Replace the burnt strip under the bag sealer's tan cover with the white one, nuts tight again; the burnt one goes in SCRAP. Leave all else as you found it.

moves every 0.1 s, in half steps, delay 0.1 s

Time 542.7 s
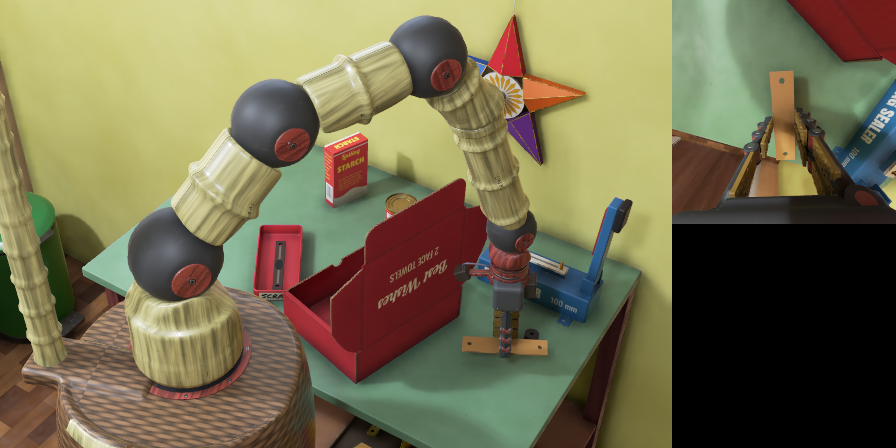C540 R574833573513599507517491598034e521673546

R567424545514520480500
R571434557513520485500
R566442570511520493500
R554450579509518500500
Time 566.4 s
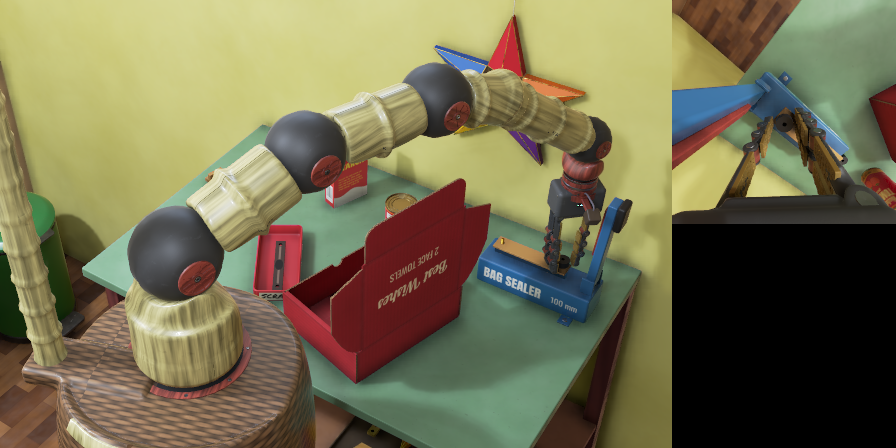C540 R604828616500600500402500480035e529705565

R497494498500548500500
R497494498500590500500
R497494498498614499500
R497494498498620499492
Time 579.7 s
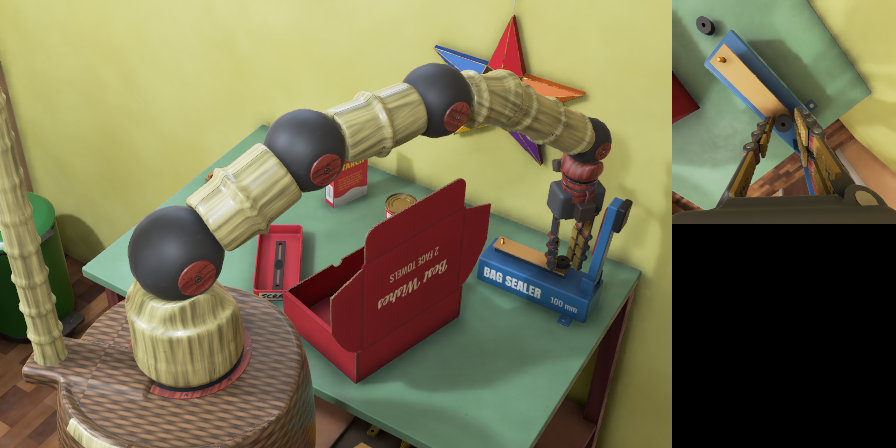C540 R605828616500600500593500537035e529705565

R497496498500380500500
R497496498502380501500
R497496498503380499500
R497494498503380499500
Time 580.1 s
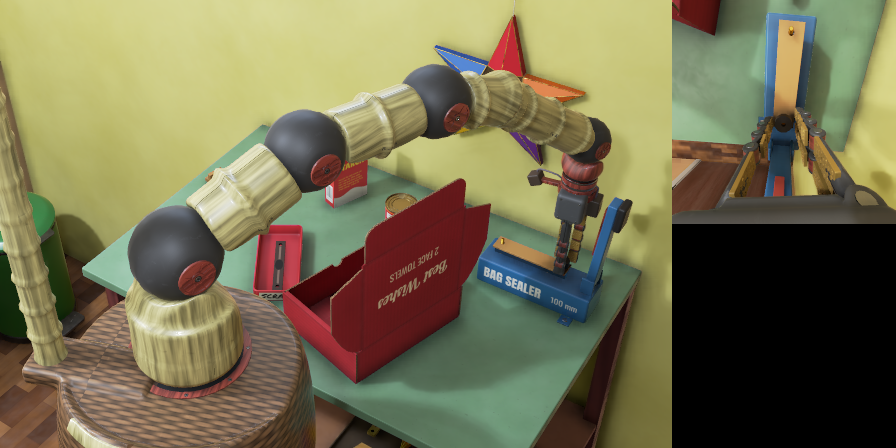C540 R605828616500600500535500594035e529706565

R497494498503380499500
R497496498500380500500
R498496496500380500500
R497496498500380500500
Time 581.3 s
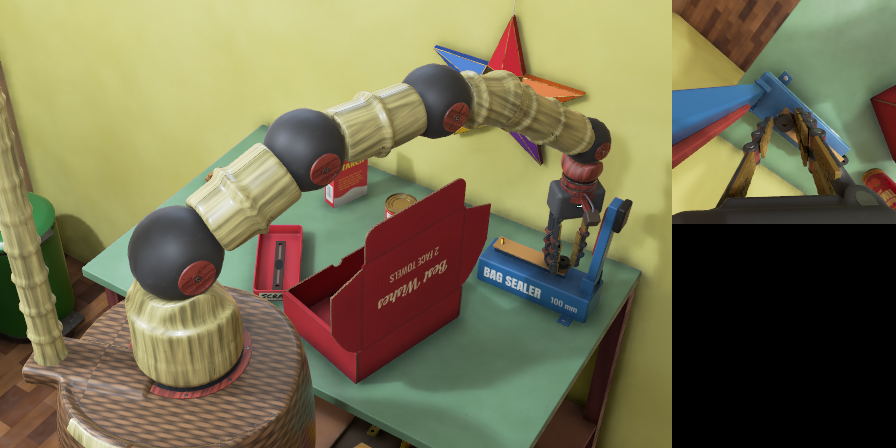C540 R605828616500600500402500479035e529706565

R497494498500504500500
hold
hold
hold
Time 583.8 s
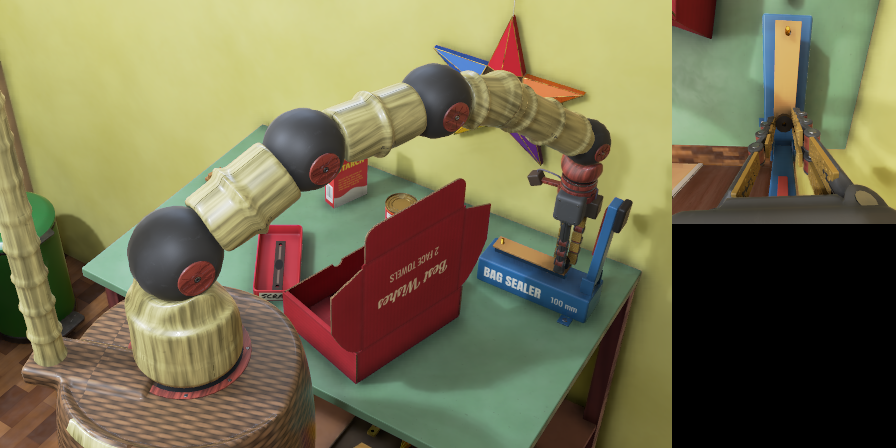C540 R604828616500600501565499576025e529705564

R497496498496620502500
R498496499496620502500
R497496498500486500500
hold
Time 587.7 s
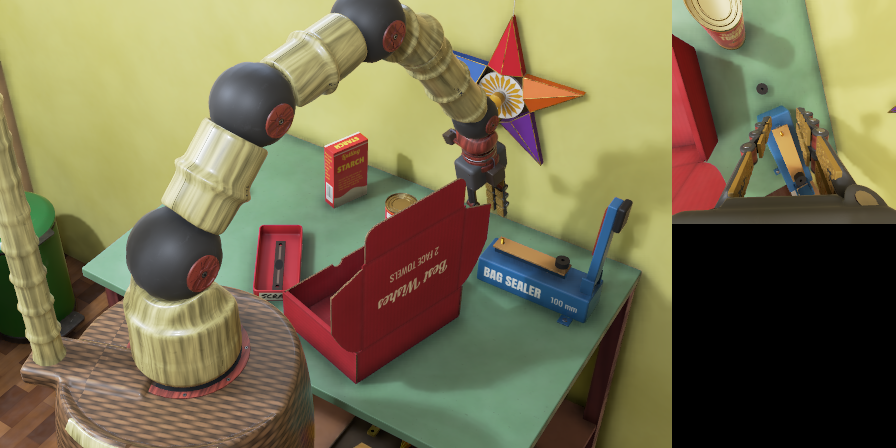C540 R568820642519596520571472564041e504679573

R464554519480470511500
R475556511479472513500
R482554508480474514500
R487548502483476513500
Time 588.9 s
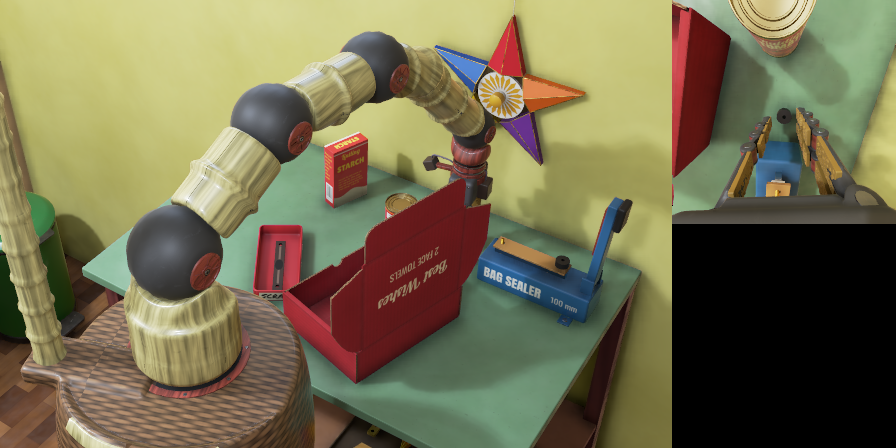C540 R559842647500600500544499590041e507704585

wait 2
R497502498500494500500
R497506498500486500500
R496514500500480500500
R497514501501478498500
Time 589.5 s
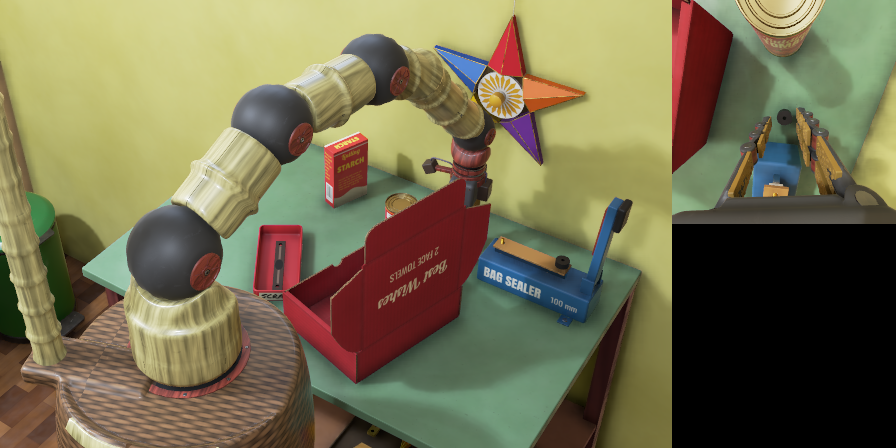C540 R559843647500600500538500592040e507705585

R497518501500482500500
R498518499500488500500
R498516496
R498510496501498498478
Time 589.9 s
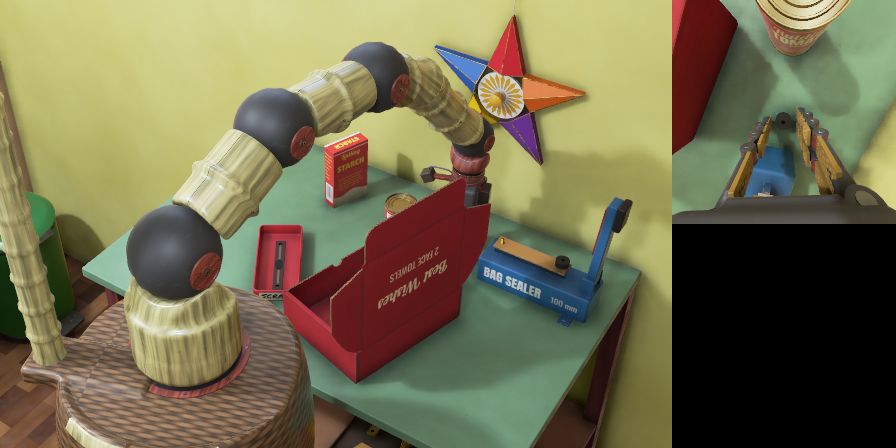C540 R559848648500600500528500596041e508709586

R497504498
hold
hold
hold
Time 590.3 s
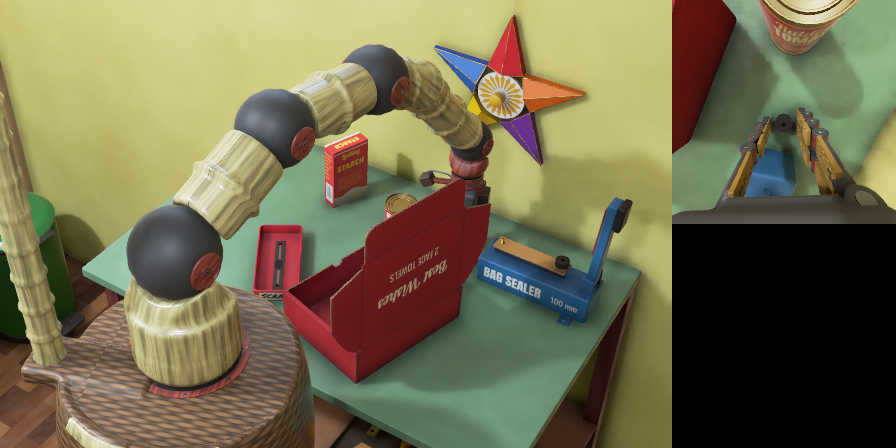C540 R559849648501600500527500596040e508710586

hold
hold
hold
hold
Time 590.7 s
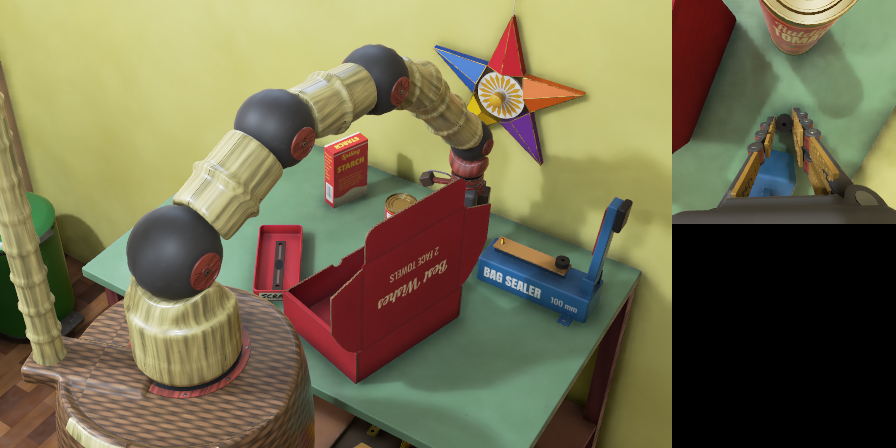C540 R559849648501600500527500596026e508710586

R498496499502500501491
hold
R498496496500500500500
R498496496
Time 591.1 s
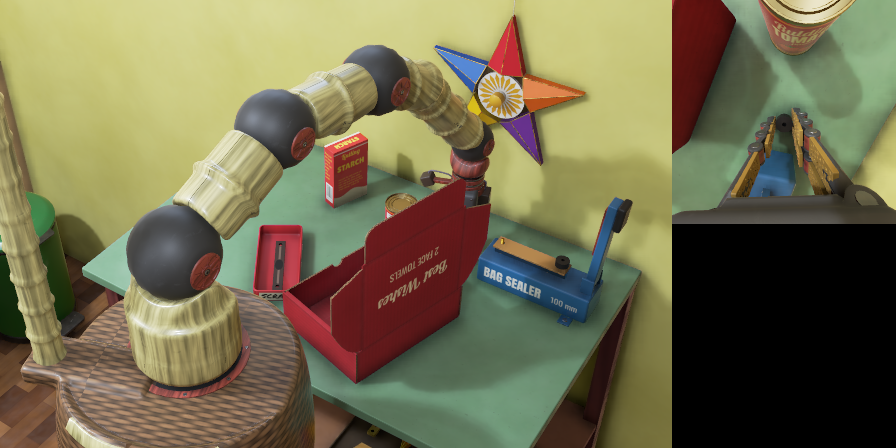C540 R559849648500600501527499596026e508710586

hold
R498488499500498500500
R497472498500492500500
R498454499500482500500
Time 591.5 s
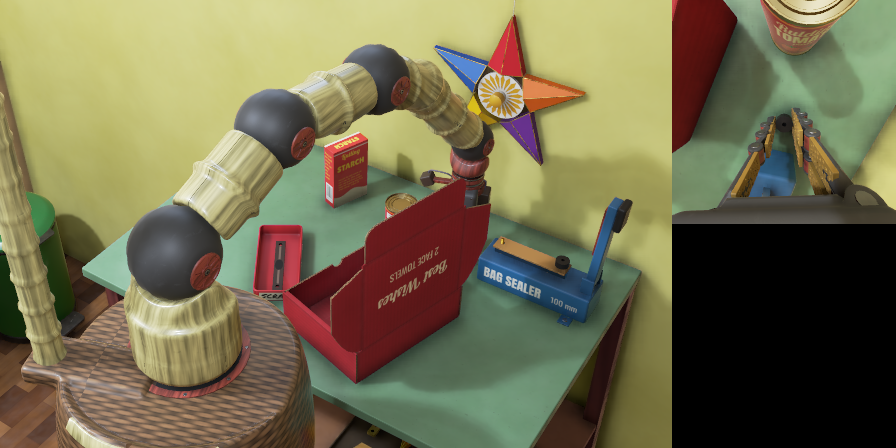C540 R559848648500600500526499596026e508710586

R498440496500472500500
R500432496500466500500
R503428495500464500500
R507428492500462500500
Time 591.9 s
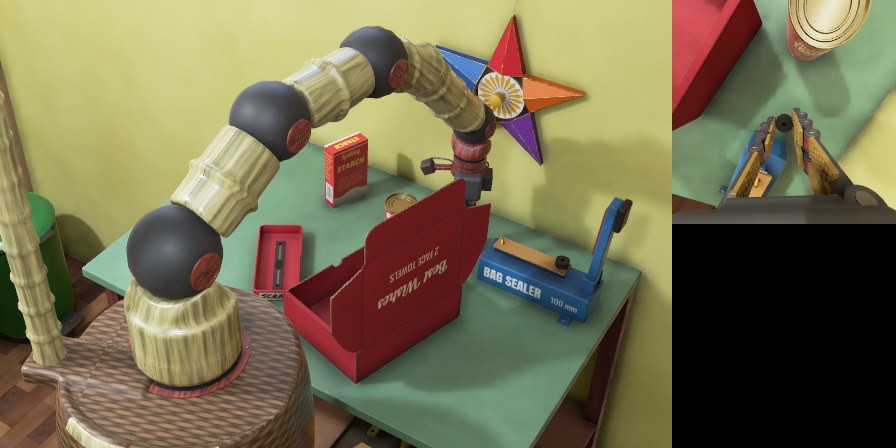C540 R559837647501600501507499600026e507701585

R510430490500462500500
R515434486500462500500
R520438481500462500500
R528448475500462500500
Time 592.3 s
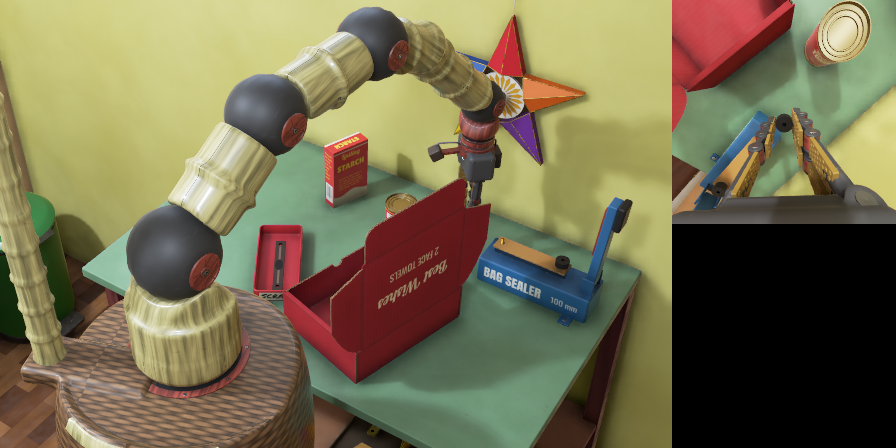C540 R562824645501600501480499598025e506691581

R539464467500462500500
R549482463499462502500
R551496460500462500500
R546506464498466499500
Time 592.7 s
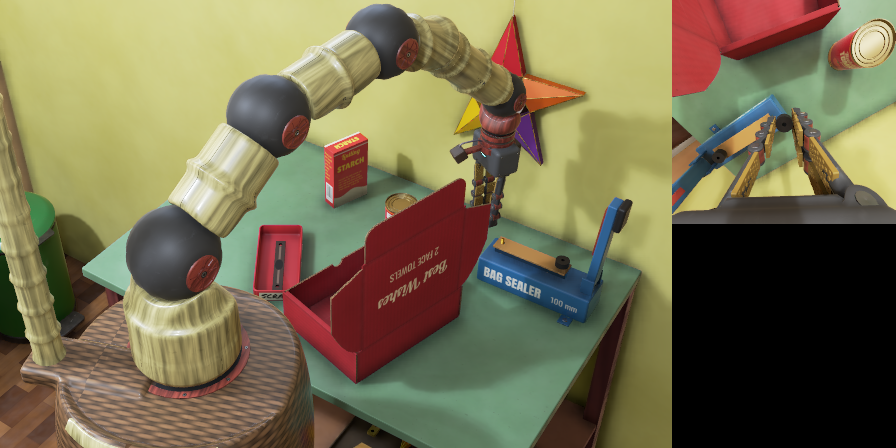C540 R571818639500600501455499589025e510688577

R534514473499470497500
R519518483501478498500
R505514491501488498500
R499508495
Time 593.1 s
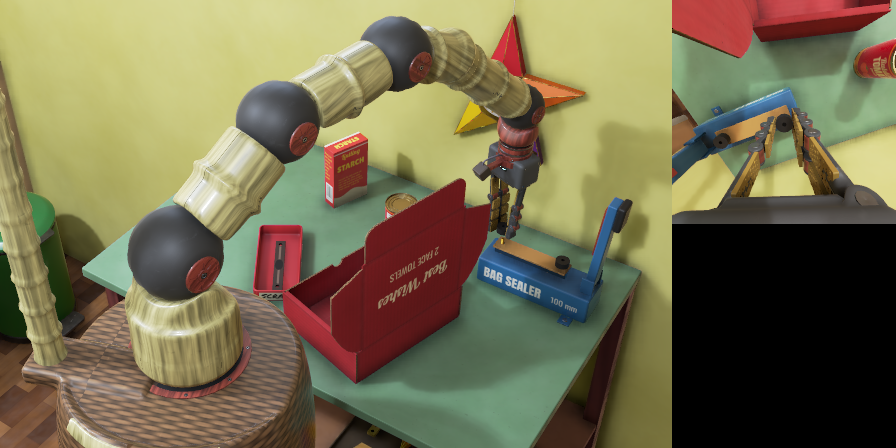C540 R578822634500600501439499579025e514691574

hold
R497498498
hold
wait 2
R497498498
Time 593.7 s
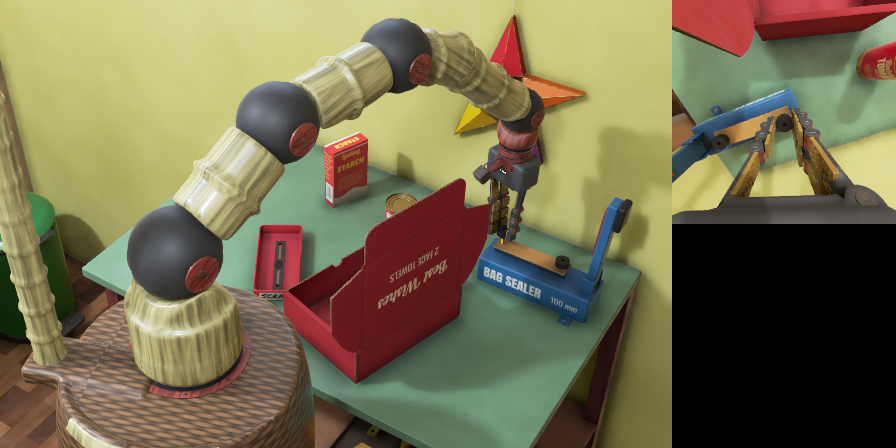C540 R578823634500600501438500579025e515692574

R497502498
R498504496
R499506497
R498506499
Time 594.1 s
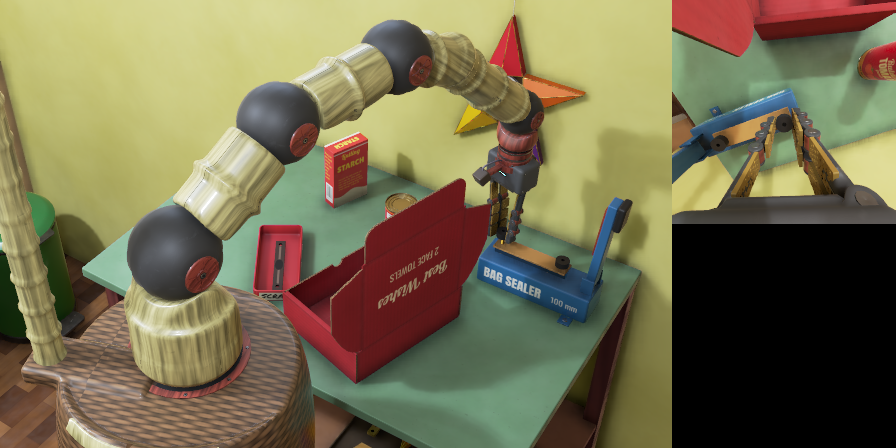C540 R578824634500600500438500579025e515693575

R497506498
R497506498
R497504498
R497504498
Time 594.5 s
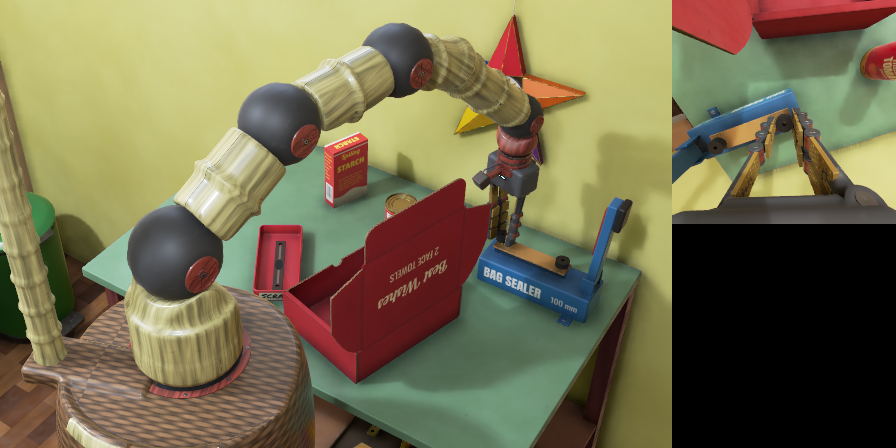C540 R578826634500600501438500579026e515694575

R497504498
hold
hold
hold
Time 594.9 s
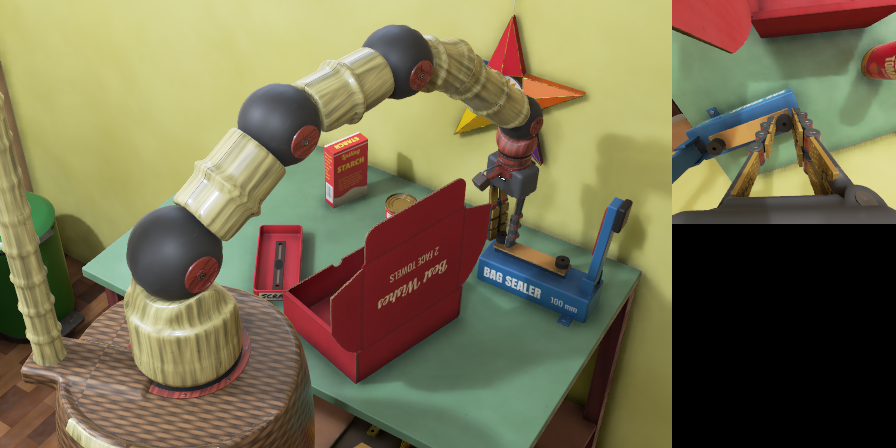C540 R578827634501600501438500579026e515695575

R497500498500504500500
R498500499500524500500
R498500499500550500500
R498500499500582500500
R498500499500606500500
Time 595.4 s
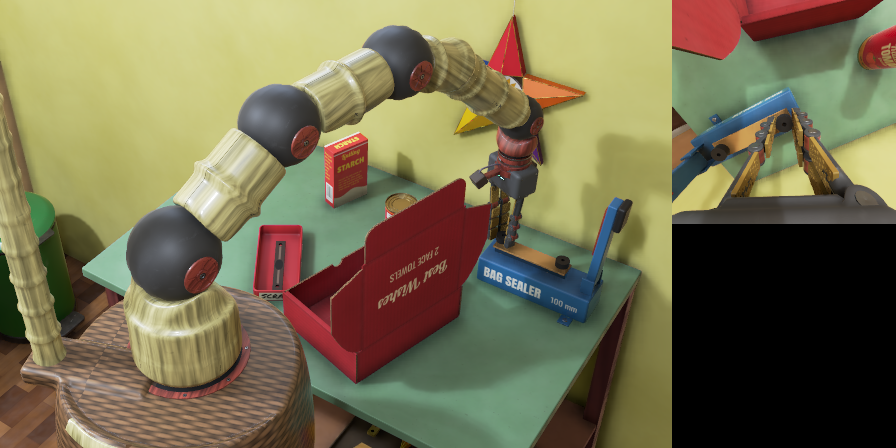C540 R578827634500600501452500588026e515696575

R498500499499618502500
R498500499499620502500
R498500499498622499500
R498500499498622499500
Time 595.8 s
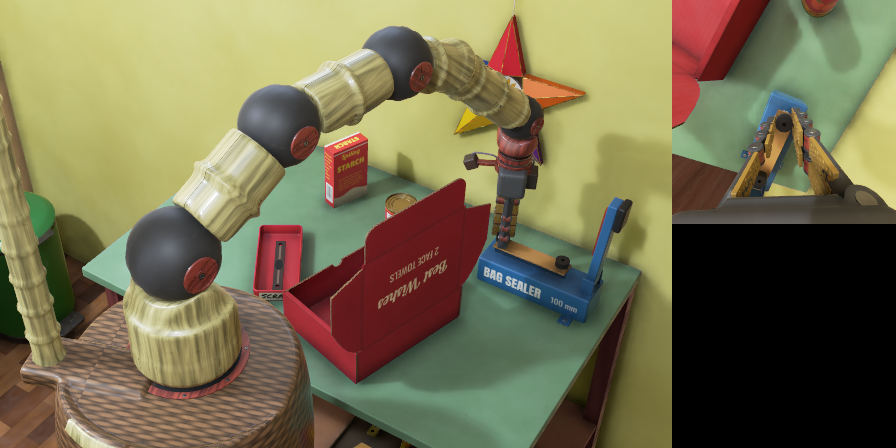C540 R578827634500600501536499593025e515696575

R498500499497622501500
R498500499497622501500
R498500499499622502500
R499500497499618502500
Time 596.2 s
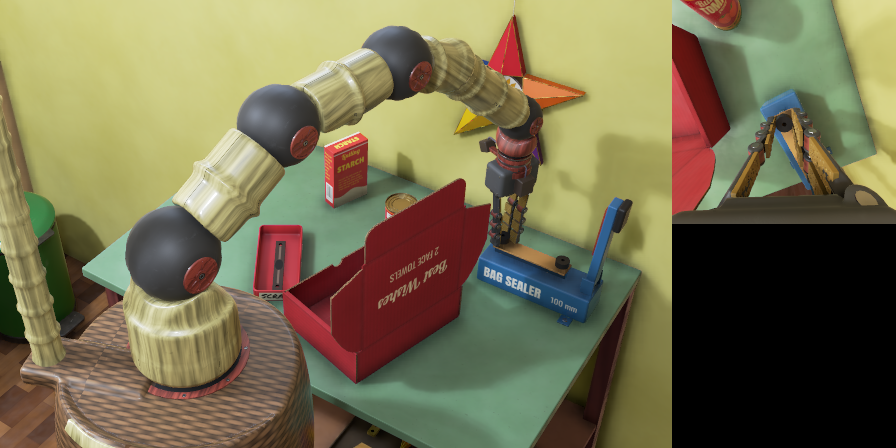C540 R578827634501600501589499545025e515696575

R499500497499598502500
R499500497499574502510
R499500497499544502500
R498498496
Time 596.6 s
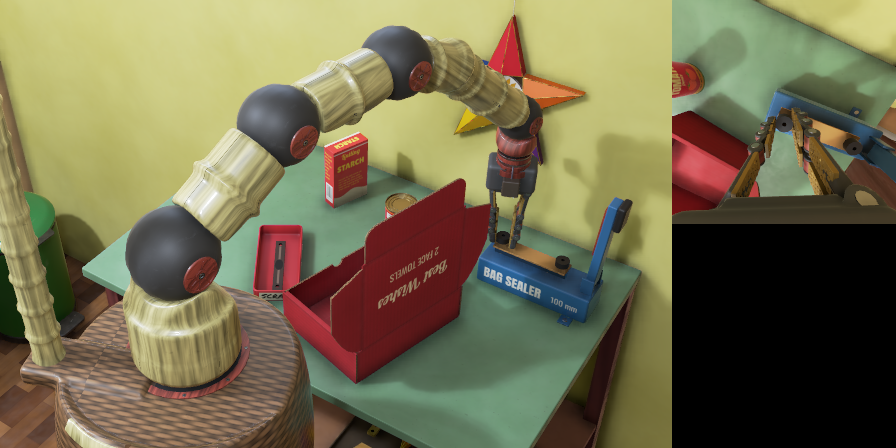C540 R578827634501600501598499478025e515696575

R498498496500502500500
R498496496500488500500
R497494498500452500500
R497492498500412500500
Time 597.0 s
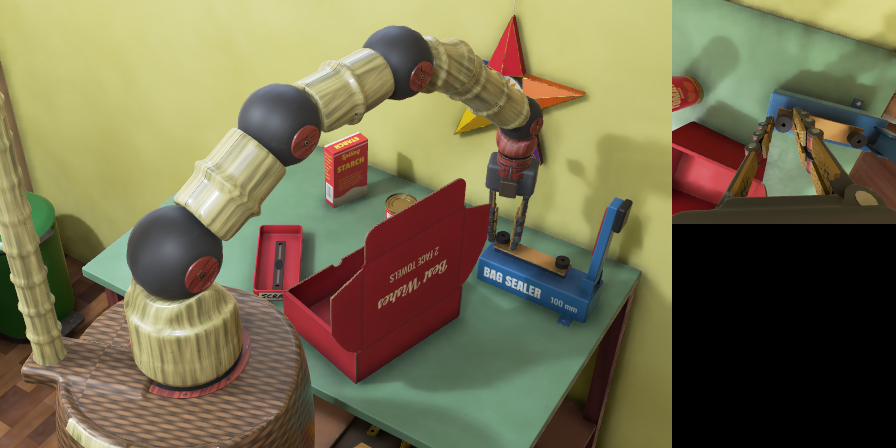C540 R578828634501600500596499473035e515696575

R495494497500388500500
R497496498500382500500
R497496498502380501500
R498496499502380501500
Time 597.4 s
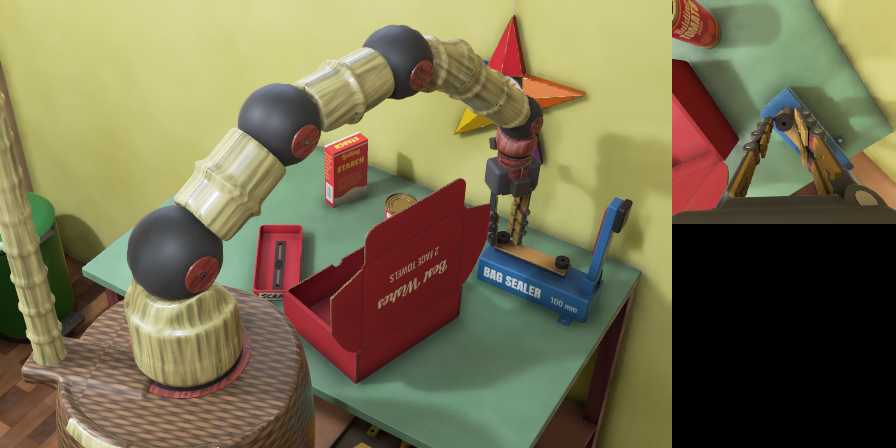C540 R578827634501600500591499541036e515695575

R498496499500380500500
R497496498501380498500
R497496498500380500500
R497496498502380501500
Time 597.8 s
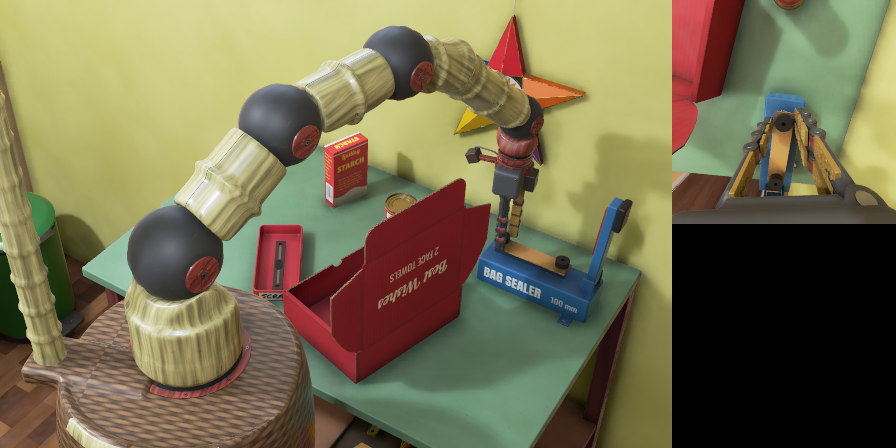C540 R578827634501600500520500598036e515695575

R497496498502382501500
R498496496501390498484
R498496496501430498500
R497496498
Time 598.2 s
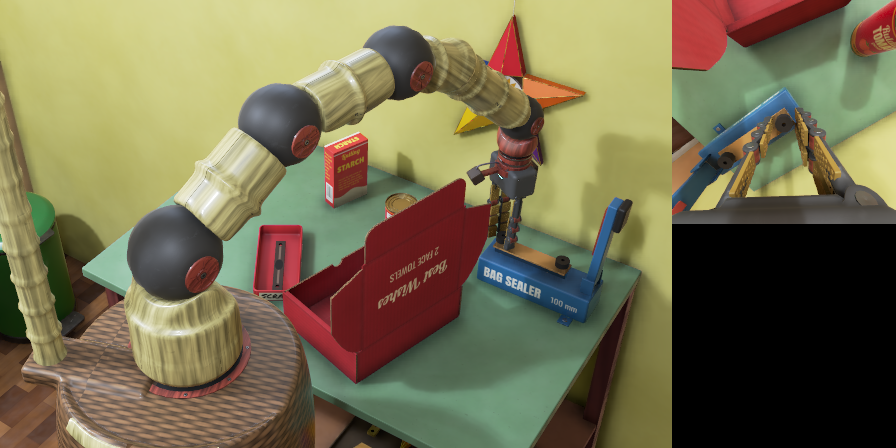C540 R578827634500600500452500588036e515696575

hold
R498496499500510500500
R498496499500546500500
R497496498500586500500
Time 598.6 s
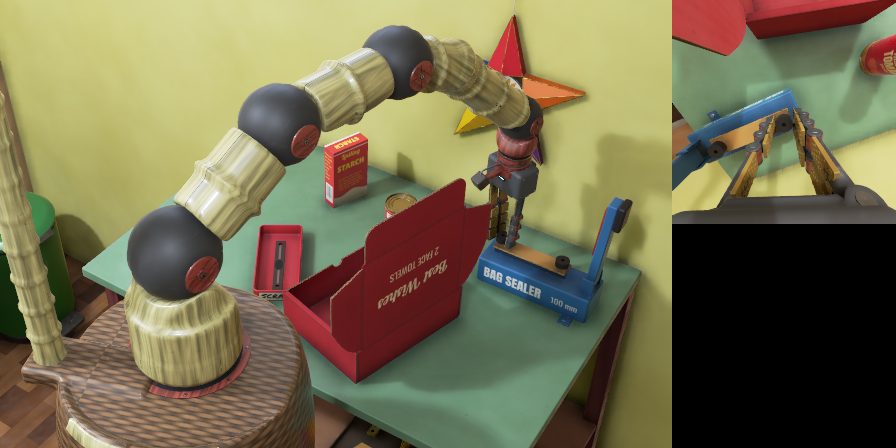C540 R578827634500600501446500584026e515696575

R497496498500612500500
R497496498498620499492
R497496498498620499500
R498496499500620500500
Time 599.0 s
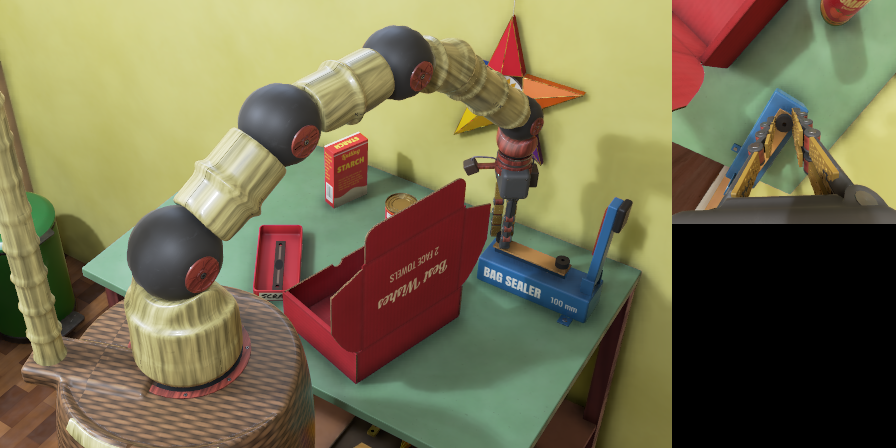C540 R578827634501600501519499598025e515695575

R498496499499620502500
R498496499499620502500
R498496499499620502500
R498496499497620501504
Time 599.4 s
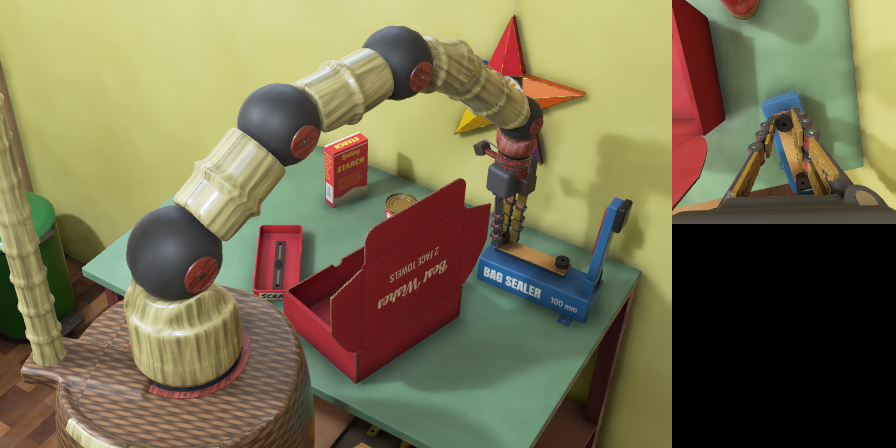C540 R578827634501600501580499560025e515696575

R498496499497618501500
R498496499499610502510
R498496499500572500500
R499496497500530500500
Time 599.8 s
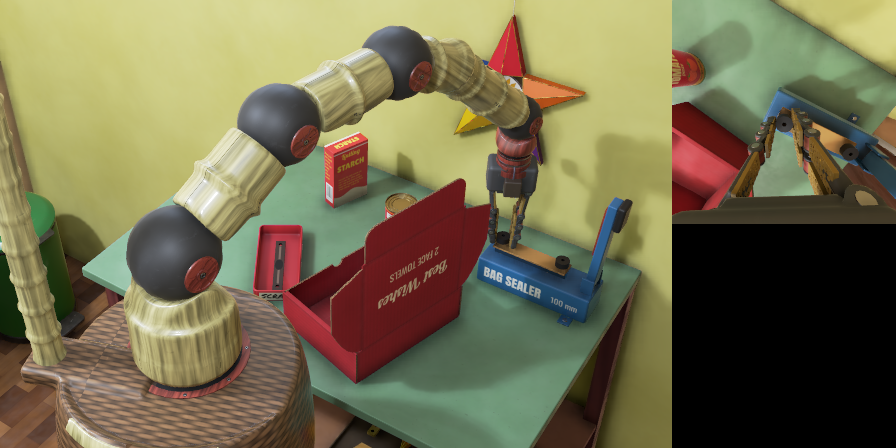C540 R578827634501600500599499484025e515696575

hold
R495494497500488500500
R495494497500450500500
R497496498500412500500
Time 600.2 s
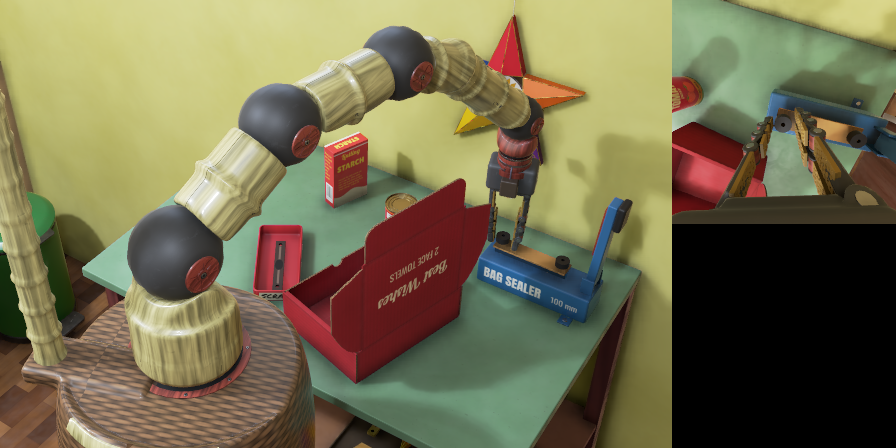C540 R578827634501600500596500473035e515696575

R497496498500388500500
R497496498502382501500
R497496498502380501500
R498496496500380500500
